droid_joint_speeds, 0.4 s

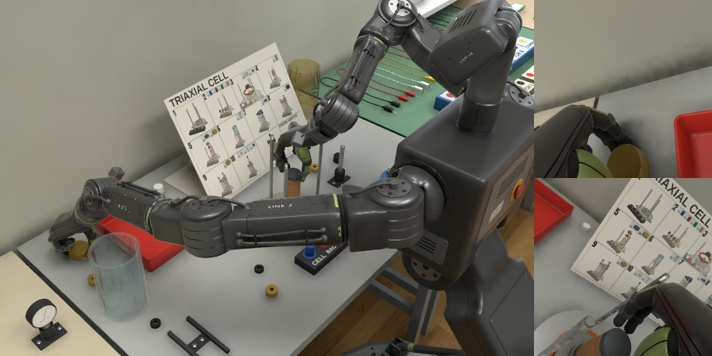R joints 114 1 -103 114 74 -85 117, 378 78 156, 0 0 -100, 100 -5 0, 40, tips 15 19 124, 24 74 125, 6 74 125, -10 43 56, -22 42 51. L joints 81 44 -97 42 72 -45 40, 662 496 16, -1 -1 -100, -86 -50 1, 44, tips 15 -16 124, 24 -76 125, 6 -76 125, -10 -40 66, -21 -39 60. Torso joints 364. Base. Camera -288 909 965, 53 -59 -62, -74 -67 1

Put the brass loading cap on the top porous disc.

[0.26, 0.25, 0.27, 0.04, 0.30, -0.02, -0.43, 0.47, 0.000, -0.004, 0.000, 0.000, 0.006, 0.000, 0.000, 0.005, 0.000, 0.000, -0.003, 0.014, 0.000, -0.003, 0.011, 0.01, 0.01, 0.00, 0.01, -0.01, -0.01, 0.01, 0.72, 0.001, -0.024, -0.003, -0.002, 0.011, -0.002, 0.000, 0.010, -0.003, 0.000, 0.000, -0.005, 0.001, 0.000, -0.003, -0.003, 0.000, 0.000, 0.000]
